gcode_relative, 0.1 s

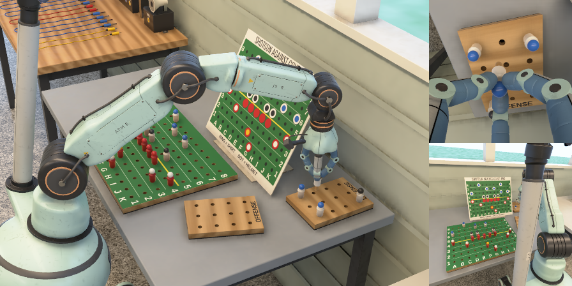R 577 -216 132, 4 0 -100, 64 76 2, 9, tips 0 -12 145, 10 5 144, -12 7 145. Base. Camera -284 -1264 1092, 39 74 -55, 89 -46 1

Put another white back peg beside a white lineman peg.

G91 G1 X-15.2 Y17.1 Z0.4 A0.3 B0.0 C0.0 S19.6
